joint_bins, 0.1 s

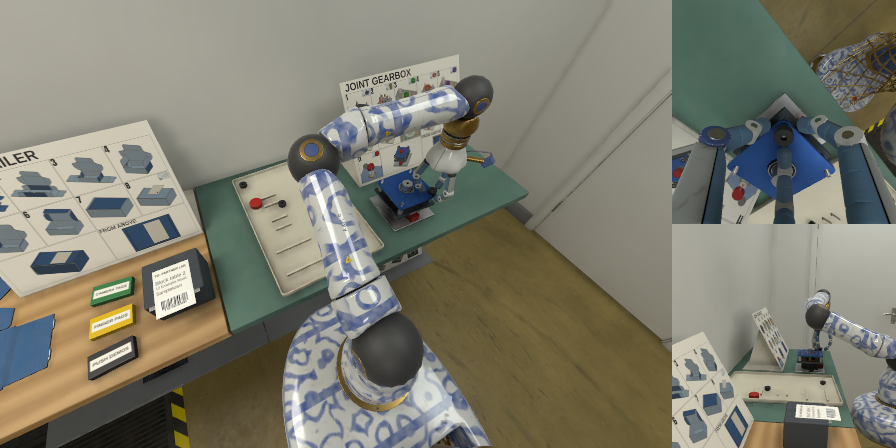R joints -3 68 -103 100 66 98 151, 338 -340 100, 0 -1 -100, -30 96 -1, 36, tips 0 -26 147, 23 12 147, -22 14 146. Torso joints 446. Base. Camera 6 118 612, 54 -27 -80, -45 -89 0

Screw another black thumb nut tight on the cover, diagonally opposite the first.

127 125 126 126 125 130 128 66 128 128 128 128 128 128 128 128 128 128 128 128 128
